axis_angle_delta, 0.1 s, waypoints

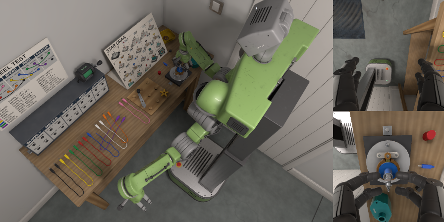R 464 -236 65, 0 0 -100, 100 1 0, 28, tips 18 -22 130, 18 22 130, -18 22 130, -18 -22 130. L 151 567 152, 1 -1 -100, 100 0 1, 126, tips 18 74 147, 18 -74 147, -18 -74 147, -18 74 147. Base. Camera -26 639 1309, 26 -39 -88, -79 -62 4

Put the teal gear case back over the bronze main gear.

right position: 0.0 -0.1 2.4; rotation: 0.94 0.26 0.23 0.4; gripper: 2.8; thumb: 0.0 0.0 0.1; index: 0.0 0.0 0.0; middle: 0.0 -0.1 0.0; ring: 0.0 0.0 0.0
left position: 0.0 0.0 0.0; rotation: 0.28 0.64 -0.72 0.8
base: 0.1 0.0 0.0
